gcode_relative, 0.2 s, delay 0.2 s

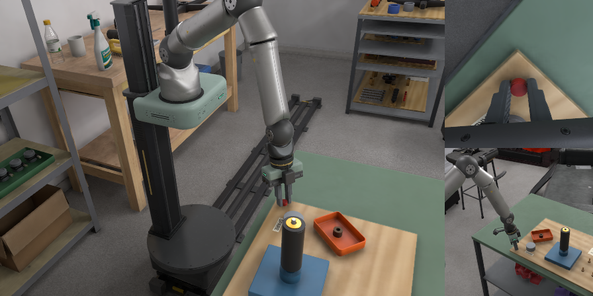R 512 -217 30, 13 -11 -99, 64 77 0, 19. Base. Camera 780 -1072 801, -40 74 -54, 89 45 -5

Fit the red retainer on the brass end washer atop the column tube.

G91 G1 X3.5 Y-9.0 Z43.7 A0.0 B0.0 C0.0 S10.4
